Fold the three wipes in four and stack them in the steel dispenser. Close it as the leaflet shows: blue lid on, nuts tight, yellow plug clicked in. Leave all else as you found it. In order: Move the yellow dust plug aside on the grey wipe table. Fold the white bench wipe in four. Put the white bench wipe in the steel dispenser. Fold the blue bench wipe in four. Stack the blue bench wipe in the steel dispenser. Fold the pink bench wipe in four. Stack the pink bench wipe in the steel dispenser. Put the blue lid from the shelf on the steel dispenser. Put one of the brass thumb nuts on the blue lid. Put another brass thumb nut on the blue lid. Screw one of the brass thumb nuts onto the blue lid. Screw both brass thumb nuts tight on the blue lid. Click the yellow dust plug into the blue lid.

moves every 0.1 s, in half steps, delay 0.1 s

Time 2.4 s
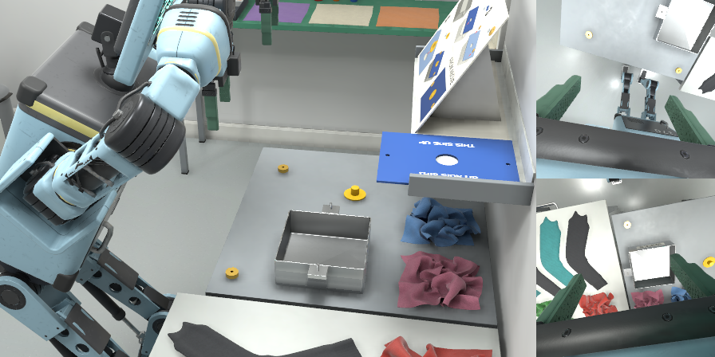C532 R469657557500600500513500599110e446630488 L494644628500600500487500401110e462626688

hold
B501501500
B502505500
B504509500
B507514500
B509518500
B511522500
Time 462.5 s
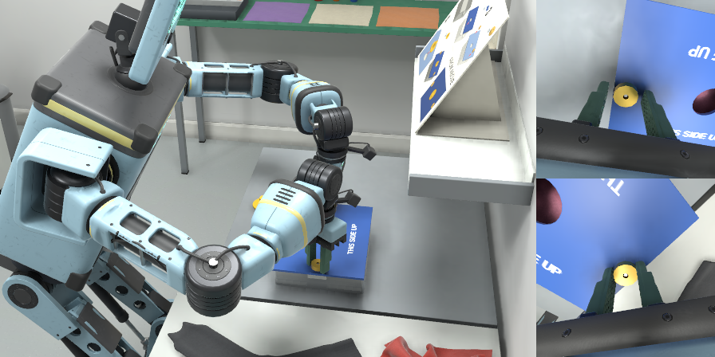C532 R516741542500600500570500429027e468699483 L527740598500600500493500400043e498692669

L502500499500402500500
L500500500499402502500
L500500500499400502500
L500500500500400500500
L500500500500402500500
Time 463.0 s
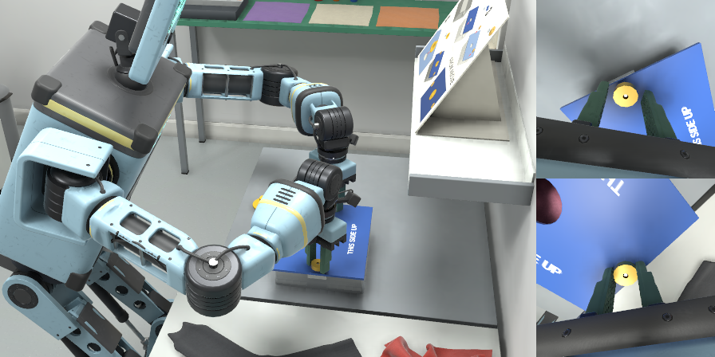C532 R516741542500600500570500429027e468699483 L528740598499600500576500436043e497695669

L500500500500402500500
L500500500500402500500
L498500499500402500500
L500500500500402500500
L500500500500402500500
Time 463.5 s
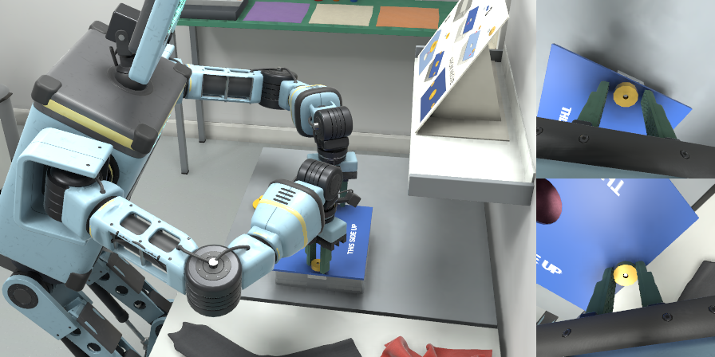C532 R516741542500600500570500429027e468699483 L527740598500600500599500513043e497697669

L500500500500400500500
L500500500500420500500
L500500500500460500500
hold
L500500500
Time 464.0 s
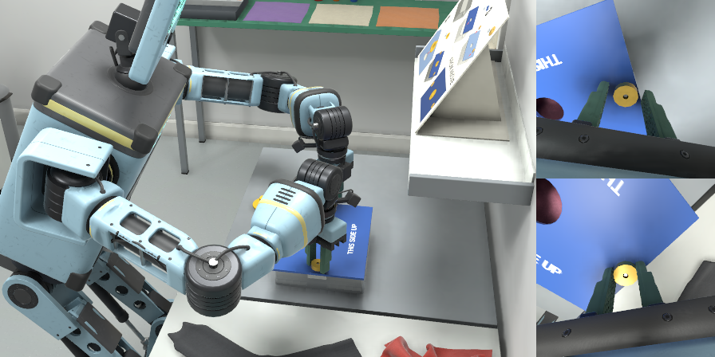C532 R516741542500600500570500429027e468699483 L528740598500600500564500577043e497699668

L500500500500500500500
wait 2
L500500500500500500495
hold
L500500500500500500495
hold
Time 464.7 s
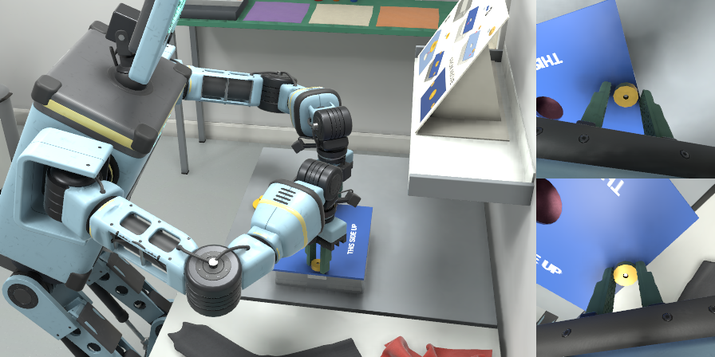C532 R516741542500600500570500429027e468699483 L527740598500600500564500577033e497699668

L500500500500500500495
hold
L500500500500500500495
hold
L500500500500500500495
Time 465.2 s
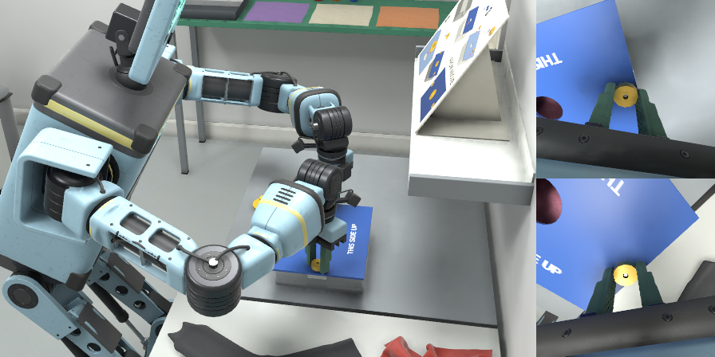C532 R516741542500600500570500429027e468699483 L528740598500600500564500577027e497699668

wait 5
L500500500500516500500
L500500500500546500500
L500500500500570500500
L500500500500578500500
L500500500500578500500
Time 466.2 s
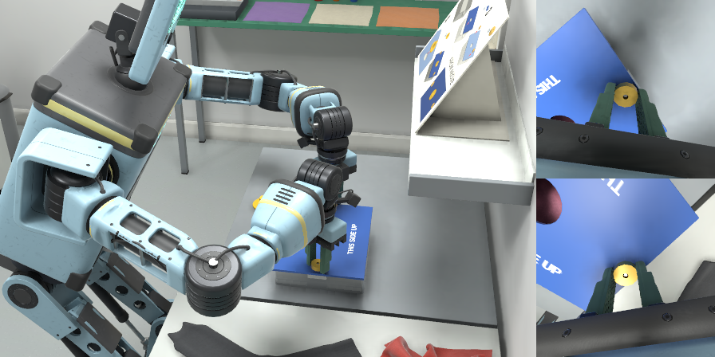C532 R516741542500600500570500429027e468699483 L528740598500600499588500548027e497698669

L500500500500578500500
L500500500500580500500
L500500500500580500500
L500500500501578498500
L500500500501578498500
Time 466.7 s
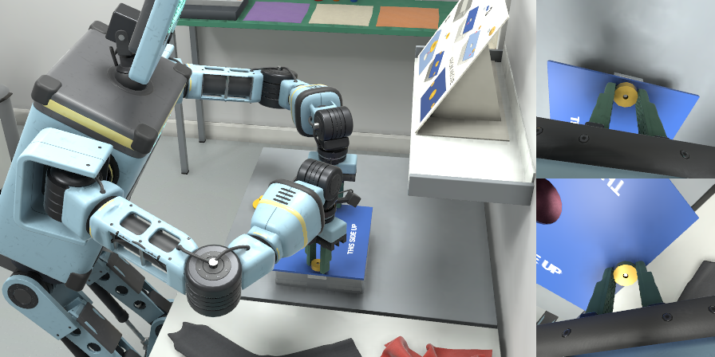C532 R516741542500600500570500429027e468699483 L528740598500600500597500475027e497696669

L500500500500578500500
L500500500500580500500
L500500500500580500500
L500500500500578500500
L500500500500578500500
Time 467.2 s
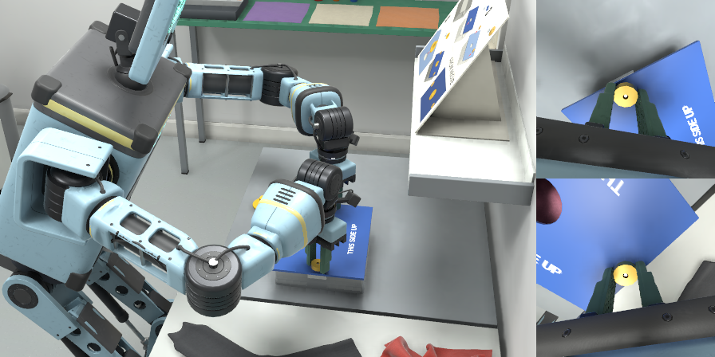C532 R516741542500600500570500429027e468699483 L528740598500600500554500416027e497694669

L500500500500578500500
L500500500500580500500
L500500500498580499500
L500500500498578499500
L500500500500578500500
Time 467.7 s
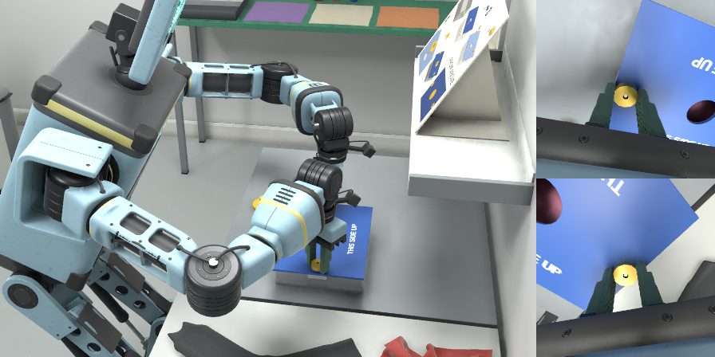C532 R516741542500600500570500429027e468699483 L528741598499600500483500402027e498692669

L500500500500578500500
L500500500500564500500
L500500500500534500500
hold
hold
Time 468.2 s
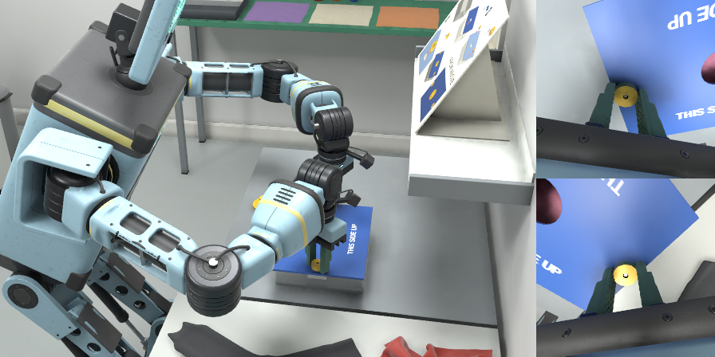C532 R516741542500600500570500429027e468699483 L528741598499600500436500423027e498691669

L500500500500500500516
hold
hold
hold
hold
L500500500500482500500
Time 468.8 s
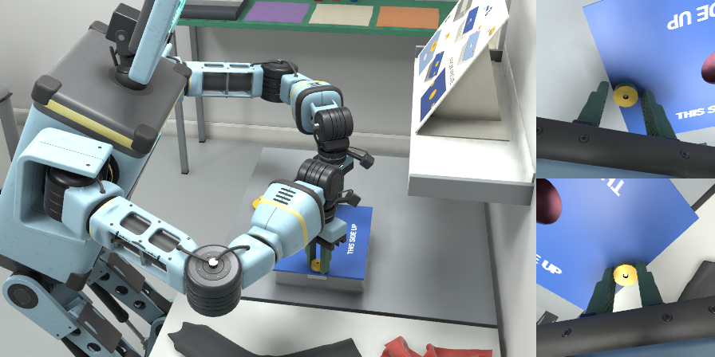C532 R516741542500600500570500429027e468699483 L528741598500600500436500423043e498691669

L500500500500442500500
L500500500500412500500
L498500499500402500500
L499500498500402500500
L501500498500402500500
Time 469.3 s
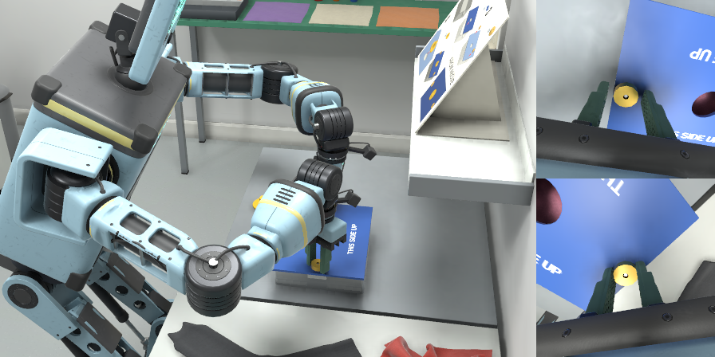C532 R516741542500600500570500429027e468699483 L527741598499600500487500401043e498692669

L500500500500402500500
L500500500499402502500
L500500500500400500500
L500500500500400500500
L500500500500402500500
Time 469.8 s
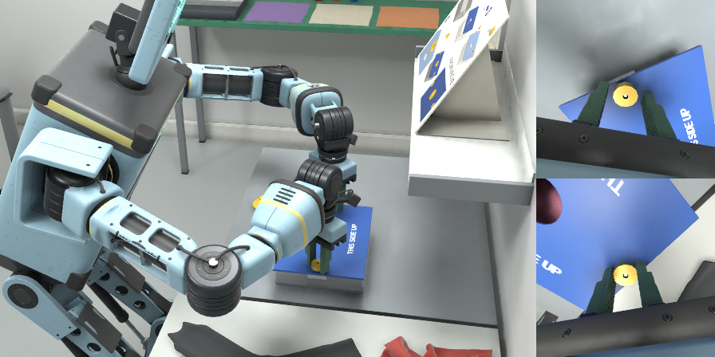C532 R516741542500600500570500429027e468699483 L527741598500600500579500438043e497695669

L502500501500402500500
L500500500500402500500
L500500500500402500500
L500500500500402500500
L500500500500400500500
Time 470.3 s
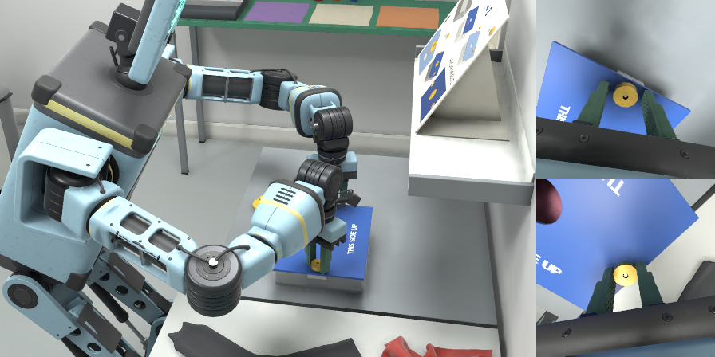C532 R516741542500600500570500429027e468699483 L528740598500600499599500517043e497697669

L500500500500402500500
L500500500500428500500
L498500499500468500500
L498500499500492500500
L500500500
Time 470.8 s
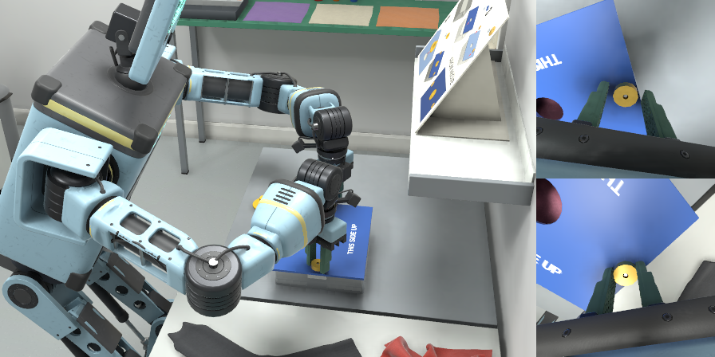C532 R516741542500600500570500429027e468699483 L527740598501600499564500577043e497699668

hold
hold
L500500500500500500495
hold
L500500500500500500495
hold
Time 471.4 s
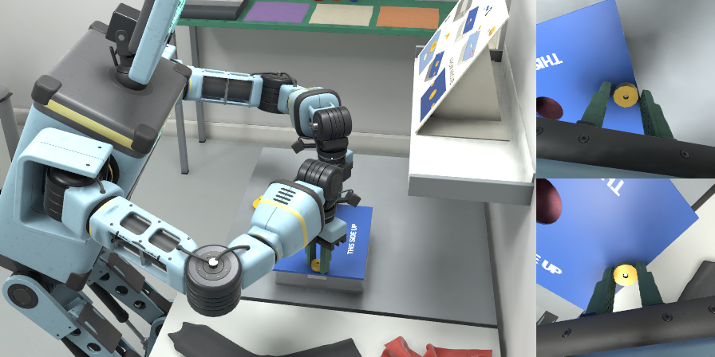C532 R516741542500600500570500429027e468699483 L527740598501600499564500577038e497699668

L500500500500500500495
hold
L500500500500500500495
hold
L500500500500500500495
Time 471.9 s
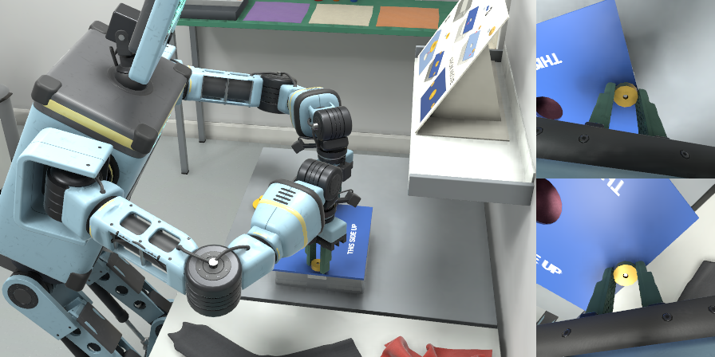C532 R516741542500600500570500429027e468699483 L528740598501600500564500577027e497699668

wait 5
L500500500500508500500
L500500500500538500500
L500500500500566500500
L500500500500576500500
L500500500500578500500
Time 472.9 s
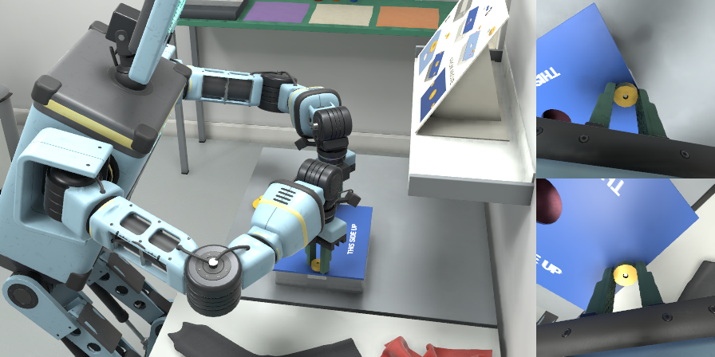C532 R516741542500600500570500429027e468699483 L528741598500600499586500551027e497698669

L500500500500580500500
L500500500500578500500
L500500500500578500500
L500500500500580500500
L500500500500580500500
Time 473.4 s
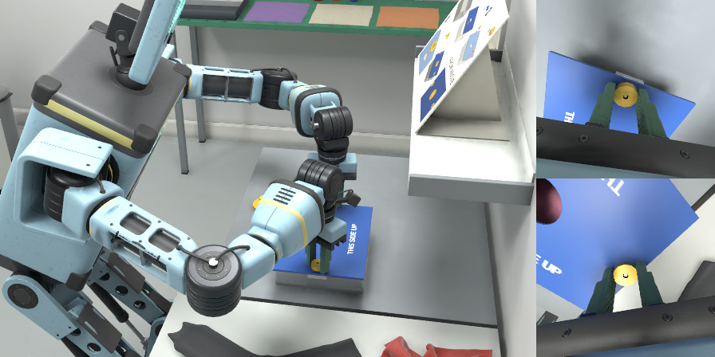C532 R516741542500600500570500429027e468699483 L528741598500600499598500479027e497696669

L500500500500578500500
L500500500500578500500
L500500500500578500500
L500500500498578499500
L500500500498580499500
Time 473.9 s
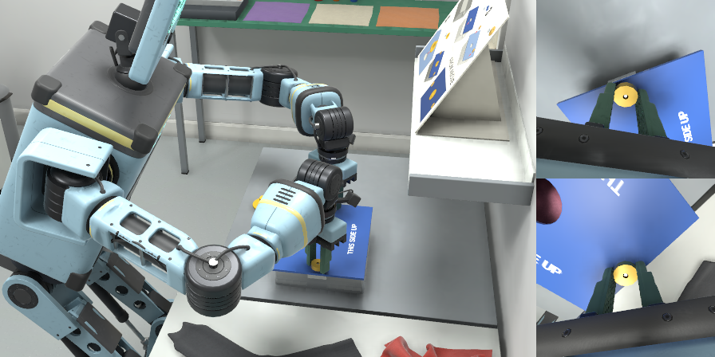C532 R516741542500600500570500429027e468699483 L528741598499600500558500419027e497694669

L500500500500580500500
L500500500501578498500
L500500500501578498500
L500500500500580500500
L500500500500580500500
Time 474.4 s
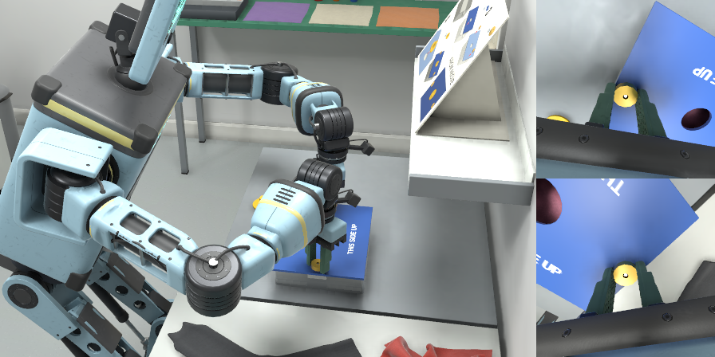C532 R516741542500600500570500429027e468699483 L528741598499600500495500400027e498693669

L500500500500580500500
L500500500500572500500
L500500500500544500500
hold
hold
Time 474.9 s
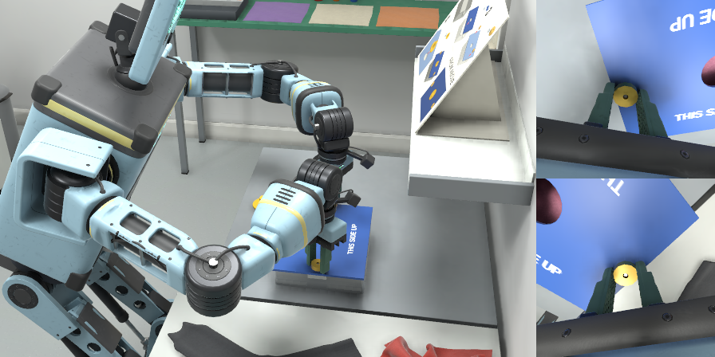C532 R516741542500600500570500429027e468699483 L528741598499600501437500422029e498691669

L500500500500502500514
hold
hold
hold
hold
L500500500500500500495
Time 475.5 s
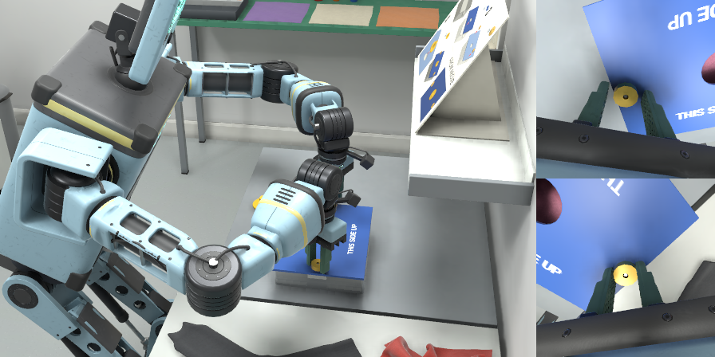C532 R516741542500600500570500429027e468699483 L528741598499600501436500423043e498691669

hold
L500500500500500500495
hold
L500500500500500500495
hold
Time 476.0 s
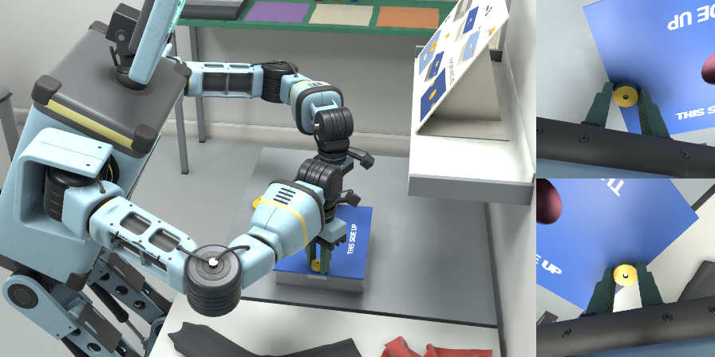C532 R516741542500600500570500429027e468699483 L528741598499600501436500423033e498691669

L500500500500500500495
hold
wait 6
L500500500500500500516
hold
hold
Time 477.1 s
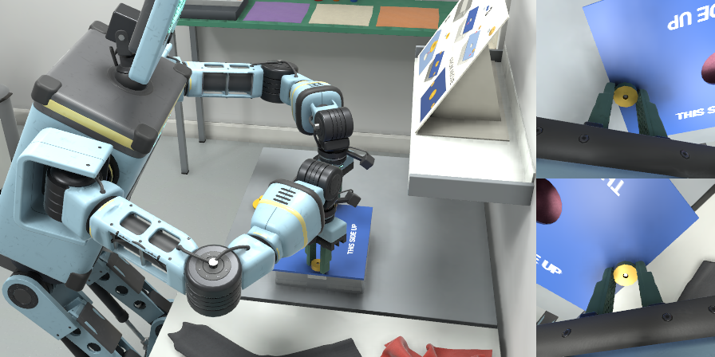C532 R516741542500600500570500429027e468699483 L528741598499600501436500423041e498691669

hold
hold
L500500500500490500500
L500500500500454500500
L500500500500420500500
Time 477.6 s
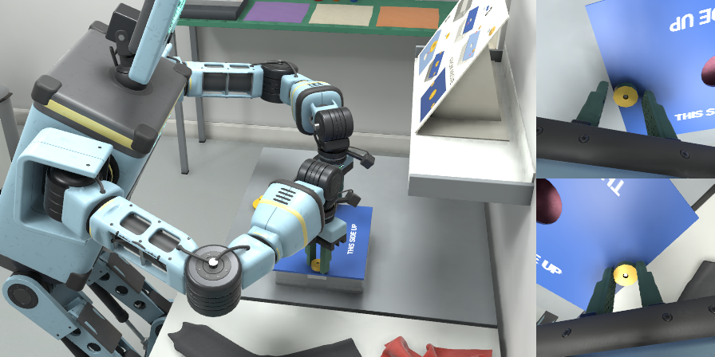C532 R516741542500600500570500429027e468699483 L528741598499600501442500418045e498691669

L500500500500404500500
L501500498500402500500
L501500498500402500500
L500500500502402501500
L498500499502402501500
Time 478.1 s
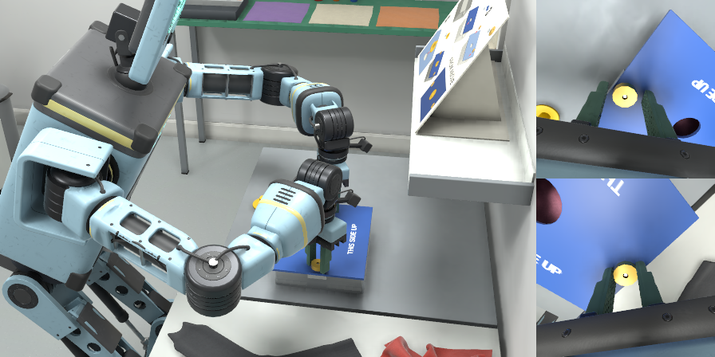C532 R516741542500600500570500429027e468699483 L528741598499600500528500404045e498693669

L498500499500400500500
L500500500501400498500
L501500502500402500500
L500500500500402500500
L500500500500402500500
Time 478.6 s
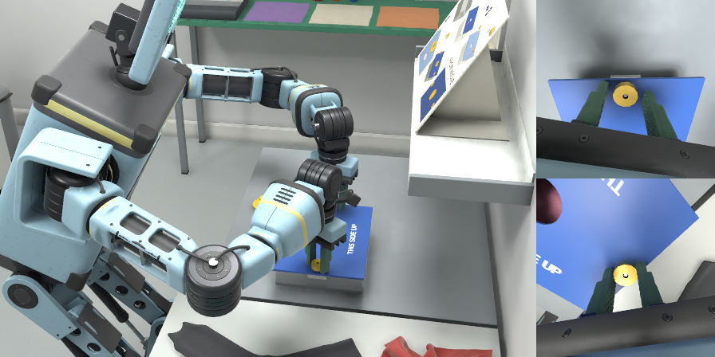C532 R516741542500600500570500429027e468699483 L528741598499600500597501475045e497696668

L500500500500402500500
L500500500502400501500
L500500500502400501500
L500500500500402500500
L500500500501418498500
